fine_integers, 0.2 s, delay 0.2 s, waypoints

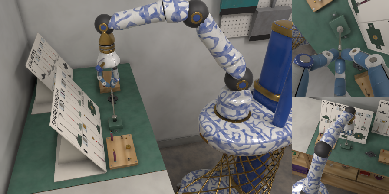R 542 -214 223, 1 1 -100, 34 -94 -1, 5, tips 0 -11 146, 9 5 146, -9 5 146. Camera 790 715 797, -33 -76 -56, -91 41 -2
54221,-21411,22280,-30853,-5393,-106,534,0,-1139,14614,905,458,14589,-929,483,14611

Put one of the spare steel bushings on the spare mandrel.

54304,-21228,21280,-30856,-5399,-117,0,0,-933,14575,668,288,14428,-645,336,14468
